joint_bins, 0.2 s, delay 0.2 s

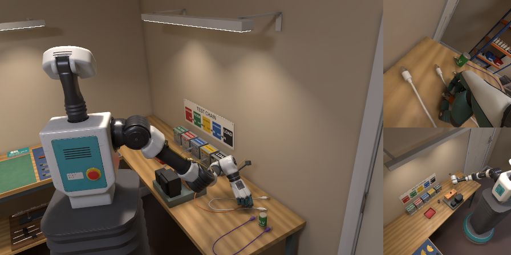R joints 2 41 59 18 -97 148, 198 -644 8, 3 -12 -99, -96 -28 0, 14, tips 17 27 107, 18 67 108, 6 43 74, -10 41 66, -22 39 59. Torso joints 458. Base. Camera -981 -287 997, 91 -9 -41, -12 -99 -6

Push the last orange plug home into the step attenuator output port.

132 126 121 126 129 125 37 128 128 128 128 128 128 128 128 128 128 128 128 128 128 128 128 128 128 128
